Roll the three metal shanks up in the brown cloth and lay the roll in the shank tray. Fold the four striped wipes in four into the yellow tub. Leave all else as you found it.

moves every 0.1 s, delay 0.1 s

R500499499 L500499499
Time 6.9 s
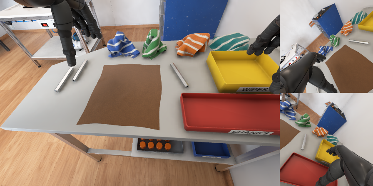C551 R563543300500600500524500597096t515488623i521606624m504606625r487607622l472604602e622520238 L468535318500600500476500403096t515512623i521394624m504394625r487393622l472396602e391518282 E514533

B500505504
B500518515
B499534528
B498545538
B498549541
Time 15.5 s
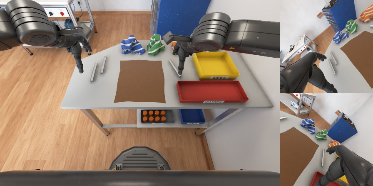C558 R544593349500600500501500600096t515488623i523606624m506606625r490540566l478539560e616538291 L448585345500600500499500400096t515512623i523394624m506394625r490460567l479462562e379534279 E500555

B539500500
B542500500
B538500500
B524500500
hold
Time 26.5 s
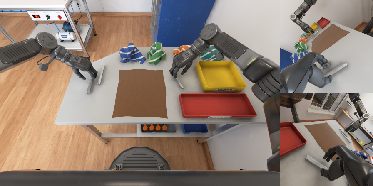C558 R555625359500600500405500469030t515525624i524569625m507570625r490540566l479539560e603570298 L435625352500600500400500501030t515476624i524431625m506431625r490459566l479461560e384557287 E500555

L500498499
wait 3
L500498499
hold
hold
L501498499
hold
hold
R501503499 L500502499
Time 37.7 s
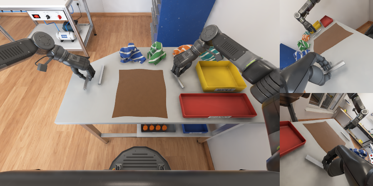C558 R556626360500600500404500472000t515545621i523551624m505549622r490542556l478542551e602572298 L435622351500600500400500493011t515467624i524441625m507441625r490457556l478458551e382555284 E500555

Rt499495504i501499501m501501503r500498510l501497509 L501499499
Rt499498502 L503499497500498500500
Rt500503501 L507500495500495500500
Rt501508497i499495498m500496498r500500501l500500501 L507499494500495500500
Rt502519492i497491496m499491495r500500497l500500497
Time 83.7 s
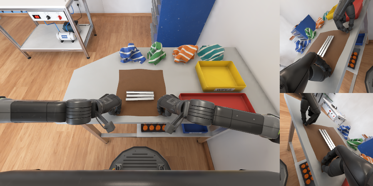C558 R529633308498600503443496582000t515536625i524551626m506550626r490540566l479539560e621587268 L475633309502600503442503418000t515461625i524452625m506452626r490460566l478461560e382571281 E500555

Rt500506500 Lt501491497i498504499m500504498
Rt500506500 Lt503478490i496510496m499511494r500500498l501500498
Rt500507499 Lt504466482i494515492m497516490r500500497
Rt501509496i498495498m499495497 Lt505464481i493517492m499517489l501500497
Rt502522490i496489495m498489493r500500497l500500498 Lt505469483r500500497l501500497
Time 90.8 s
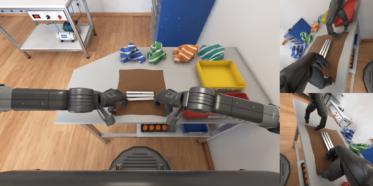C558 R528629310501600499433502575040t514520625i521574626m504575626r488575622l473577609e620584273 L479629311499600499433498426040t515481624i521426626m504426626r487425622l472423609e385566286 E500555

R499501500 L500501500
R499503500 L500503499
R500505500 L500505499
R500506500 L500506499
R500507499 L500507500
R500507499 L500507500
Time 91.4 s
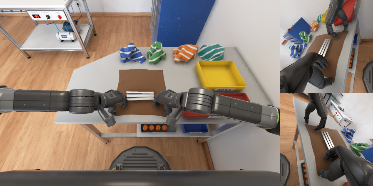C558 R528631311501600499434502575040t514520625i521574626m504575626r488575622l473577609e620585272 L479631311499600499433498426040t515481624i521426626m504426626r487425622l472423609e385567286 E500555

R500506500 L500506500
R500504500 L500504500
hold
R501503499 L499502500
Ri500501500
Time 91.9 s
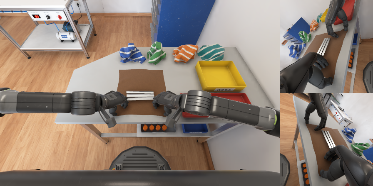C558 R528633311501600499433501575039t514520625i521573626m504574625r488575622l473577609e620586272 L479633311499600499433499426040t515481624i521426625m504426625r487425622l472423609e385569286 E500555

Ri500502500
hold
Rt501506500i500495500m500495500r500494500l500495500 Lt500495500i500505500m500505500r500505500l500505500
Rl500490500 Ll500510500
Rt500506500m500495500r500494500l500495500 Lt500495500i500505500m500505500r500505500l500504500
Rt500506500i500494500m500495500r500494500l500495500 Lt500496500i500505500m500505500r500505500l500505500
Rm500495500 Lt500496500i500505500m500505500r500505500
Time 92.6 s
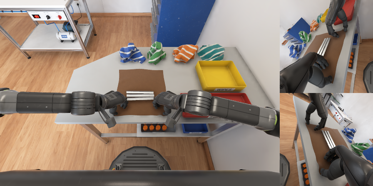C558 R528633311501600499433501575031t515525625i521571626m504570625r488569622l473569609e620586272 L479633311499600499433499426031t515476624i521430625m504431625r487430622l472430609e385569285 E500555

Rt500501500i500496500m500499500l500497500 Lt500496500i500505500
Rt501514496i500491498m500497499r500496500l500496500 Lt501494499i500505499r500505500l501505500
R501503499t502525491i499485496m500494498r500496500l500496500 Lt502481494i499512497m500505498r500505500l501505500
Rt503525490i499484495m500493497 Lt503471488i499518494m500509496
Rt501512496i499489497m500496499r500498500l500498500 L499502499t502478491i499515495m500507497r500503500l500502500
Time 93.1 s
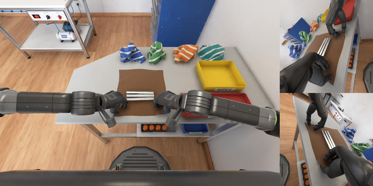C558 R527633311500600499433501575009t516540621i521565625m504564624r488563622l472564609e620586272 L479633311499600499433499426016t516466623i521434625m504436625r487438622l473436610e385569285 E500555

Rt500498502i500498500r500498500l500498500 Lt498515505i500493502m500496502r500496500l500496500
Rt499493504i500500501m500501502r500498500l500498500 Li500491503
Rt499491504i500501501r500497500l500497500 Lt499517506i500490504
R501501500t499492503r500497500 Li501492503m500496502
Rt500494502l500498500 Li501493502m499496501
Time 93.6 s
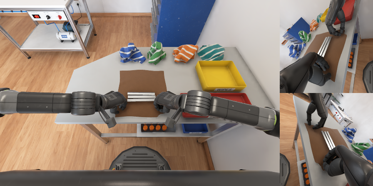C558 R528633311501600499433501575001t516544621i521559624m504560624r488559622l472561609e620586272 L479633311499600499433499426016t515469624i521438625m504438625r487435622l473434610e385569286 E500555

R500500500500500500500 L500500500500500500500
Rl500499500
Li500495501
Lm500501500
hold
Rt500498501i500501501 Li500498500
Rt500497501i500502501
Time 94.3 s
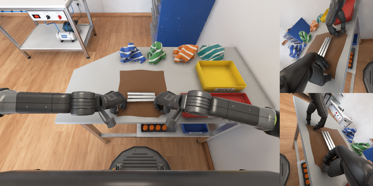C558 R528633310501600499433501575006t515539623i520559624m504560624r488557622l472559609e620586272 L479633311499600499433499426022t515471625i521433626m503435626r487435622l473433610e385568285 E500555

Rr500499500 L500501501i500499500
R501501501l500499500
L499502501i501500500m501501500
R501502501499501499500t500497501 L499502501499500501500i501500500
R501502500 Li500501500
L499502500
hold
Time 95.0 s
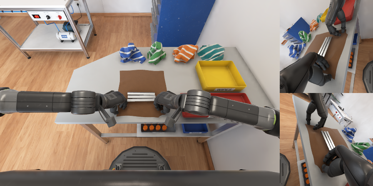C558 R528633311501600499434502575007t515538623i520559625m504560625r488556622l472558609e619586272 L479633311499600499432498426021t515471625i522435625m504436625r487435622l473433610e385568286 E500555

Li499500500
hold
Rt500499500i500501500 Lt500497500i500502500m499502500r500503500l500503500
Rt501509497i500496499m500497499 Lt500494500i500505500m500505500r500506500l500506500
Rt502521491i500489496m500494498 Lm500505500
Rt503529486i500485494m500491497 Lt500494500i500505500m500505500r500506500l500506500
Rt503522488i499487494r500499500 Lt500494500i500505500m500505500r500506500l500506500
Rt503519490l501499500 Lt500494500i500505500m500505500r500506500l500506500
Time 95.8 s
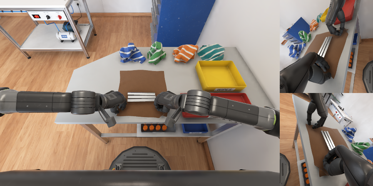C558 R528633311501600499434502575000t516549619i521556624m504555623r488556622l472558609e620586272 L478633311499600499433498426009t515465625i521440625m504442625r487441622l472440610e385568286 E500555

Rt500489506i500500502m500500503r500495500l501495500 Lt500494500i500505500m500505500r500506500l500506500
Rt500491506r500494500l500495500 Lt500493500i500505500m500505500r500506500l500506500
Rt500494504i501498501m500498501r500494500l500495500 Lt500493500i500506500m500505500r500506500l500506500
Rt500501501i500496500m500495500r500495499l500495500 Lt500493499i500507499m500506500
Rt500504500i500495500m500495500 Li500507498
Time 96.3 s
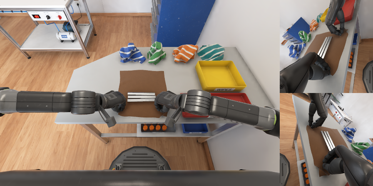C558 R528633311501600499434502575000t515543624i521556625m504554625r487551622l472553609e620586272 L479633311499600499432498426000t515459625i521446626m504448626r487450622l472448610e385568286 E500555

Rt500504500i500495500m500495500 Lt502483494i499509497m500504498
Ri500494499m500496500 Lt504470487i498515493m501506496
R500500500500500500500t501505499m500498499 L500499500500500500500t505460479i497521490m501509494
Rt502519493i499488495m501493497
Rt504532485i498482492m501490495 Lt506466481i497521490
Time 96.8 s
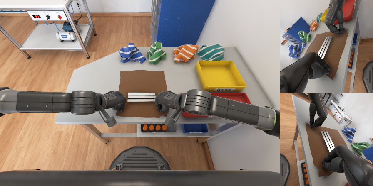C558 R528633311501600499434501575000t514543625i521552626m504549626r487547621l472549609e620586272 L479633311499600499432498426000t514453624i522448626m504451625r487453622l472451610e385568286 E500555

Rt505538480i497479490m501489494
Lt506468482
Rt506533482i497478490m502490494
hold
hold
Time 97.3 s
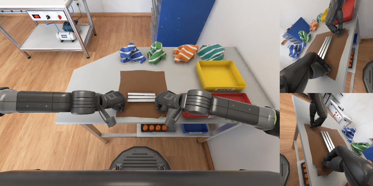C558 R528633311501600499434501575000t516549624i523552626m507547626r487547621l472549609e620586272 L479633311499600499432498426000t513450623i522449626m504450625r487453622l472452610e385568286 E500555

R501496499 L500497499
R502493497501500501500 L500493498501500499500t502507501i499501499m500499500r500496500l500496499
R502489495502500502500 L500490498502500498500t501508500i499500500
R503489494502500502500 L499489497502500498500t500507500l500496500
R503489495502500501500 L499489497502500499500t500500498i500504499m499500500
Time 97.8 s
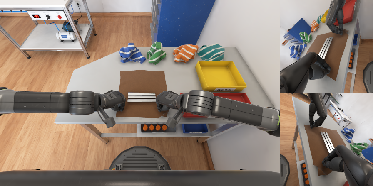C558 R528631310500600500434500575000t514549624i521551626m504547625r487547621l472549609e621585271 L479631311499600499432499426000t514453624i522447626m504450625r487451622l472450609e384568285 E500555

R502491496501499501500t501494501i500499500m500503500r500504500l500504500 L499491498502500499500t500497499
Rt501493500m499504500 L500495499i500503499m500501500
R501498499t500494500i501500500m499504501
hold
R500499500t500500499i500499500m499502501 Lt501498499
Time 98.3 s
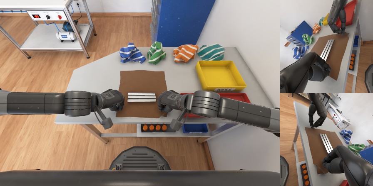C558 R529627308498600502433497575000t514544624i522552626m503549625r487551621l472552609e623583269 L478627310502600502432503426000t514456623i523449626m503450626r487449622l472447609e383567283 E500555

Rt500501499
Rt501502499m500499500
Rt501503499i500498499m500498499 Lt500497499
Rt501500500i500502500m500502500r500503501l499503500 Lt500501500i500499500m500497500r500497500l500497500
Rt501487502i501513502m499514502r500510501l498511501 Lt500514501i501488502m499487501r500488501l498489501
Rt501474501i501527502m500525501r500520501l499521501 Lt500526501i501476501m499480501r500478501l499480501
Rt501473500i500524500m500521499r500522500l501523500 Lt500527500i500475500m501479500r500477500l500479500
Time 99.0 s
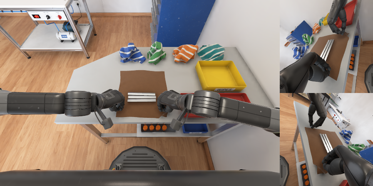C558 R529627308498600502433498575000t513543623i522552626m502552626r487553622l472554609e623583269 L478627310501600502432503426000t514457623i523448626m503448625r487447622l472445609e383567283 E500555

Ri499516498m502513498l502517499 Li499483498r501486499
Rm501507499r500510499l502509499 Lt501508500i498492499m501490499r500491499l502490499
Rt501498501i498502499m501504500l501504499 Li498498499
Rr500503500 Lt501500501
hold
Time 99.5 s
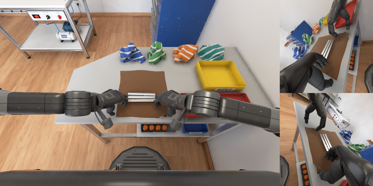C558 R529627308498600502433498575050t514514624i522579626m503578626r487578622l473581609e623583269 L478627310501600502432503426050t514486624i521421626m504422625r487421622l473419610e383567283 E500555

Lm500499500
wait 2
Rt500502500i500499500m500499500r500499500l500499500
R500502500t500506500i500495500m500494500r500495500l500494500 L502501500500501500500
R500504500r500495500 L504503500500503500500
R500506501t500502500i500499500m500499500r500496500 L506506500500505500500
R500506501t500510498i500495499m500498499 L507507500500506500500
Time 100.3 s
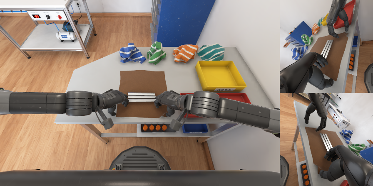C558 R529628308498600502433498575040t515519625i521575626m504574626r487575622l473576609e623584269 L479628310502600502430503428050t515486625i521421625m504421625r487420622l473418609e384567284 E500555

R499506501t500501500i500498500m500499500 L507506501500506500500
R499505501 L505505501500505500500
Rt500496500 L503502500
hold
hold
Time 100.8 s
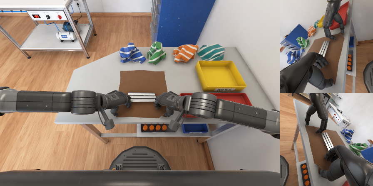C558 R529631309498600502433498575037t515521625i521573626m504573626r487574622l473576609e622585269 L482631310501600502425502434050t515486625i521421625m504421625r487420622l473418609e385568286 E500555

hold
R500502499 L500502500
R500505499 L500504500
R500506500 L500506500
R500505500 L500505500
R500503500
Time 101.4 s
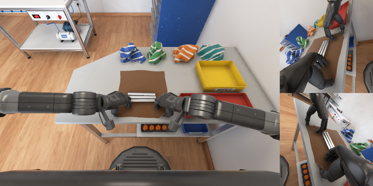C558 R529633309498600502433498575038t515520624i521573626m504573626r487574622l473576609e622586268 L482633310502600502425503434050t515486625i521421625m504421625r487420622l473418609e386569286 E500555

hold
L499503500
Rt500500501
Lt501500500
Rt500504501i500494500m500494500r500494500l500495500 Lt501495500i500505500m500505500r500505500l500504500
Rt500505500
Rt500506500i500494500m500494500r500494500l500495500 Li500505500m500505500r500506500
Rt500507500i500494500m500494500r500494500l500495500 Lt501495500i500505500m500505500r500506500l500504500
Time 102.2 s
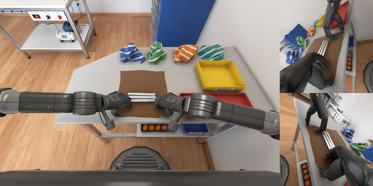C558 R529633309499600502433498575034t515521625i521570626m504570626r487571622l473573609e622586269 L482633310501600502425502434047t514485625i521423625m504423625r487423622l473421609e386569286 E500555

Ri500494500m500494500r500494500l500495500 Lt501495500i500505500m500505500r500506500
Rt501507500i500494500m500494500r500494500l500495500 Lt501495500i500505500m500505500r500506500l500504500
Rt501507500i500494500m500494500r500494500l500495500 Lt501495500i500505500m500505500r500506500l500504500
Rt501507500i500494500m500494500r500494500l500495500 Lt501494500i500505500m500505500r500506500l500504500
Rt500508499i500494499m500494499r500494500l500495500 Lt501494500i500505500m500505500r500506500l500504500
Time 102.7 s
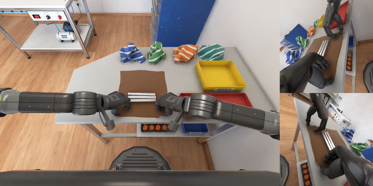C558 R529633309499600502433498574017t515528625i521560626m504560626r487561622l472565609e622586269 L482633310501600502425502434035t514481625i521432626m504432625r487433622l473427609e386569286 E500555

Rt500508499i500494499m500494499r500494500l500495500 Lt500494500i500506500m500505500r500506500l500505500
Rt500507500i500494500m500494500r500494500l500495500 Lt500494500i500506500m500505500r500506500l500505500
Rt500505500m500495500r500494499l500495500 Lt500493500i500506500m500505500r500506499l500505500
Rt500506500i500494499m500495500r500494499l500495500 Lt501493500i500506500m500505500r500506499l500506500
Rt500507500m500496500l500495500 Lt501493500i500506500m500505500r500506500l500506500
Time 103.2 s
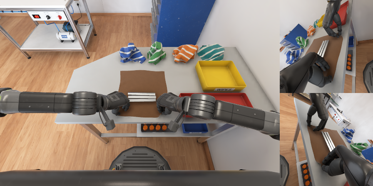C558 R529633309498600502433498574000t514537625i521552626m504550626r487551622l472557609e622586269 L482633310501600502425502434020t514475625i521441626m504440625r487442622l472434610e386569286 E500555

Rt501508499r500497500l501495500 Lt501493500i500506500m500505500r500505500l500506500
Rt501509497i500495498m501497499l501495500 Lt500493500i500507500m500505500r500505500l500506500
Rt502518493i499490496m501494497 Lt500493500i500507499m500506500r500505500l500506500
Rt503525490i498486494m501492496 Lt500493499i500506498m500506499l500506500
Rt503526489i498486494 Lt501492500m500506500l500506500
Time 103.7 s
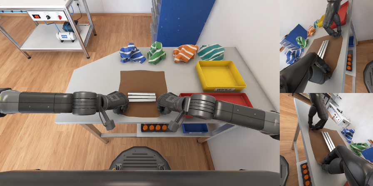C558 R529633309498600502433498574000t515539625i521550625m504548626r487547621l473549609e622586269 L482633310501600502425502434002t514466625i521450626m504447626r487451622l472444610e386569286 E500555

Lt501493500l501505500
Lt501492500
Lt501491499
Lt501491497m501503498
Lt502483494i499509497m501506497
